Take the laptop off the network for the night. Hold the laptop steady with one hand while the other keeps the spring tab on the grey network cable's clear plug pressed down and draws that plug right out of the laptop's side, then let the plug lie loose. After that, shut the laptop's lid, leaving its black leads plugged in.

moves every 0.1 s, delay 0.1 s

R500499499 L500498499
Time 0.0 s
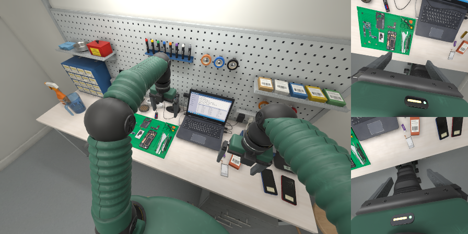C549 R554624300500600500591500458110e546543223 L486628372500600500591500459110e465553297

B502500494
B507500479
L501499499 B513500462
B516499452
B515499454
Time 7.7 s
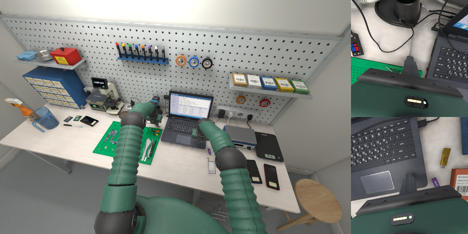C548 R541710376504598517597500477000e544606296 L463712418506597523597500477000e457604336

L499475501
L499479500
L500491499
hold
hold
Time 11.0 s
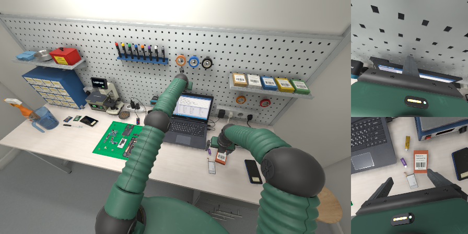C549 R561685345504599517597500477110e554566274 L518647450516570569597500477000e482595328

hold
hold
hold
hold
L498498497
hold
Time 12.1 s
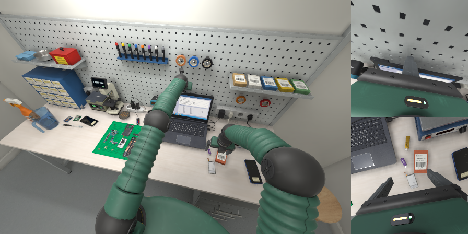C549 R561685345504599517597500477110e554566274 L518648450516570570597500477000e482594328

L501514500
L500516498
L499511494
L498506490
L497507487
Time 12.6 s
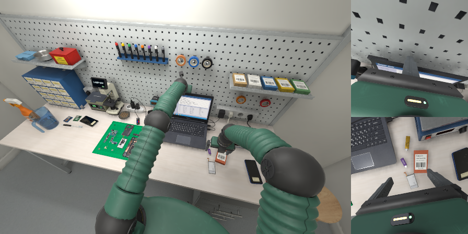C549 R561685345504599517597500477110e554566274 L518653450517569571597500477000e482594328

L496506481497500501500
L495504477495500501500
L493503468493500502500
L491502459492500502500
L489503449490500502500
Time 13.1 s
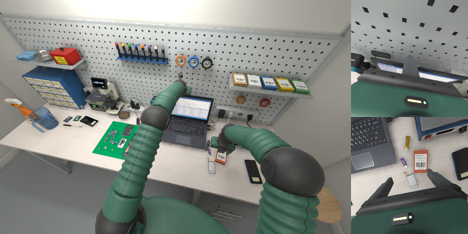C549 R561685345504599517597500477110e554566274 L515651442516570569597500477000e482584323

R500498498 L488506443489500502500
L487511441489500503500
L487515441489500503500
L487521443489500503500
L488526446490500502500
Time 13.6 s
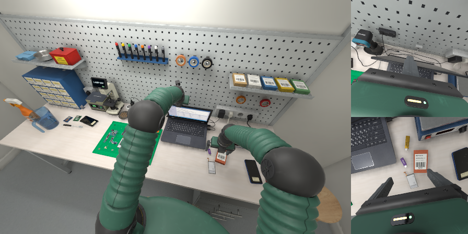C549 R561685345504599517597500477110e554566274 L509655416514580558597500477000e479566310

L489532449490500502500
L490538454489500502500
L491543459489500503500
L492546464490500503500
L493549468490500502500
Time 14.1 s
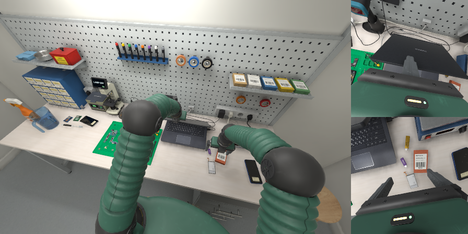C549 R561685345504599517597500477110e554566274 L504672394511588546597500477000e478561305

L494550472490500502500
L494552476491500502500
L496552480493500502500
L497546486
L498537491
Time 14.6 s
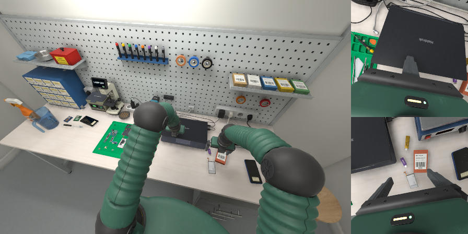C548 R561685345504599517597500477110e555566275 L502697384508593535597500477000e481570313

L498528494
L499521496
L499515497
L499511497
hold
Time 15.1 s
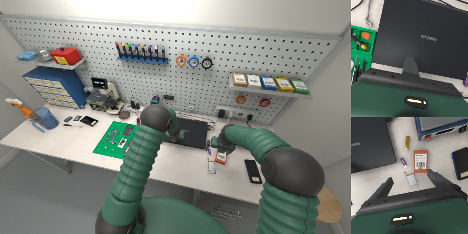C548 R561685346504598517597500477110e555566275 L502707383508593535597500477000e484577319

L499508497498499500500
hold
hold
L498494495
L495479492499500500540
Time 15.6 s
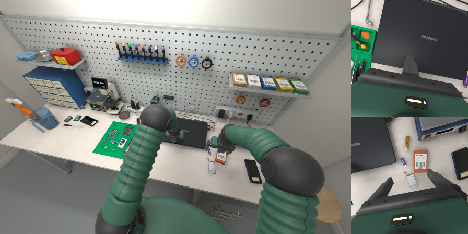C548 R561685346504599517597500477110e555567276 L501707383508594534597500477000e484577319

L489462486500500500540
L482455476500500500540
L476457467500500500540
L474464464499500500540
L477474469499500501540
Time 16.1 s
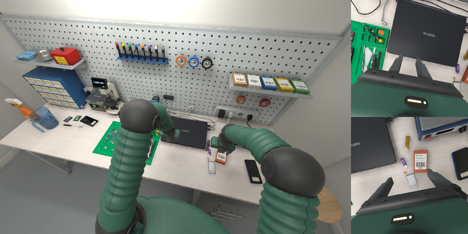C549 R561685345504599517597500477110e555566275 L493689371508594534597500477049e476562307

L483483476499500501540
L490491486499500500539
hold
hold
hold
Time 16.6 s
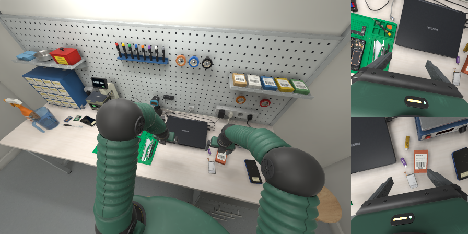C549 R561685345504599517597500477110e555566275 L487683363508594533597500477110e469554298

hold
hold
L500498499
L501497500
hold
hold
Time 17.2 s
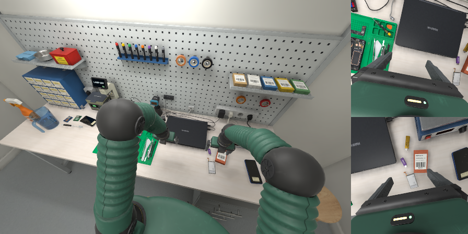C549 R561685345504599517597500477110e555566275 L487683364508594533597500477110e470554298

hold
hold
hold
hold
hold
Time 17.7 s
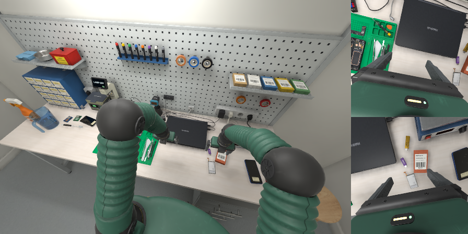C549 R561685345504599517597500477110e555566275 L487683364508594533597500477110e470554298

hold
hold
hold
hold
hold
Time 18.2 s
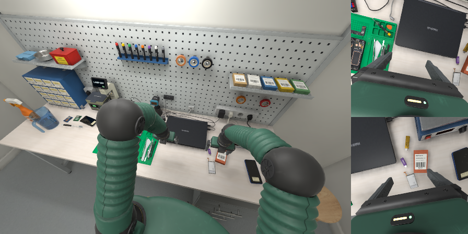C549 R561685345504599517597500477110e555566275 L487683364508594533597500477110e470554298

done
